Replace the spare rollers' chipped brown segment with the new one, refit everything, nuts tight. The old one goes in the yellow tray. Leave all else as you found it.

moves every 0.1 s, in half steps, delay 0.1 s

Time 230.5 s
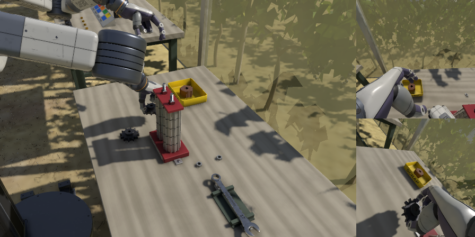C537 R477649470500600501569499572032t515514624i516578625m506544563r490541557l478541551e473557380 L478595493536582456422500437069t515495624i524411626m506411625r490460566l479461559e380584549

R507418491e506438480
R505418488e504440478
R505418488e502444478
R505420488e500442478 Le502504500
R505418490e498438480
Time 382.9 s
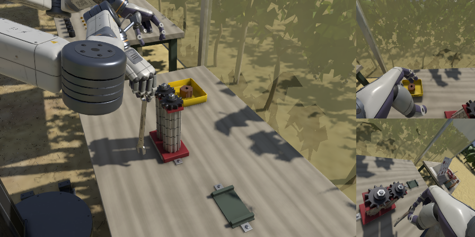C537 R478606419500600500585500447011t517528625i515563626m507545563r490543557l478542551e468555352 L478595493536582456422500437069t515495624i524411626m506411625r490460566l479461559e380583549

R542492451500486500500
R546498448500484500500
R548498448500484500500t499511497
R548498448500482500500
R548498450500482498500
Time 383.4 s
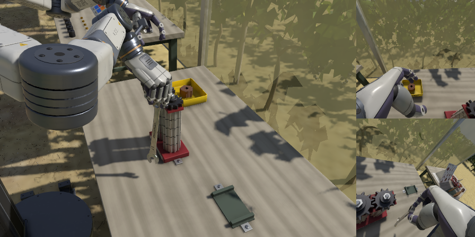C537 R489605407499600500591500458011t516528625i515563626m507545563r490543557l478542551e461550337 L478595492536582456422500437069t515495624i524411626m506411625r490460566l479461559e380583549

R546498449500484498500
R546500448500484500500
R546500448500484500500
R546500448500484500500
R546498448500484498500e463486461
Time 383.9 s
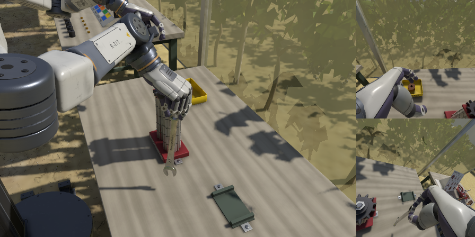C537 R502605393500600500596500473010t516528624i515563626m507545563r490543557l478542551e450547322 L478595493536582456422500437069t515495624i524411626m506411625r490460566l479461559e380583549

R546498448500482498500
R546498449500482500500
R546500449500484500500
R546500449502484500500
R546498448502484500500
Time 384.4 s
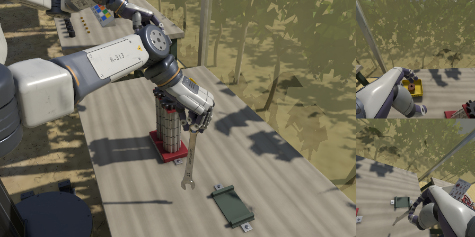C537 R513605382500600499599500486010t516528624i515563626m507545563r490543557l478542551e444546316 L478595493536582456422500437069t515495624i524411626m506411625r490460566l479461559e380583549

R546498449500484498500
R546498449500484498500
R546500449500484500500
R548498448500484500500
R548500450500484498500
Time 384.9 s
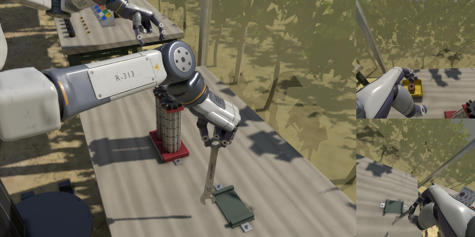C537 R526605368499600500600501501010t516528624i515563626m507545563r490543557l478542551e439545312 L478595493536582456422500437069t515495624i524411626m506411625r490460566l479461559e380583549

R546500449500482498500
R546500448500482500500
R546500448500484500500
R546502449500484500500
R546504449500484498500
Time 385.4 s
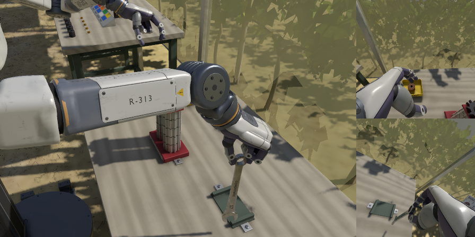C537 R537605355499600500599501516010t516528624i515563626m507545563r490543557l478542551e441546313 L478595493536582456422500437069t515495624i524411626m506411625r490460566l479461559e380583549

R546506449500484498500e519498514
R546506449498482498500
R546506448498482500500
R546508449500484500500
R546508449500484500500
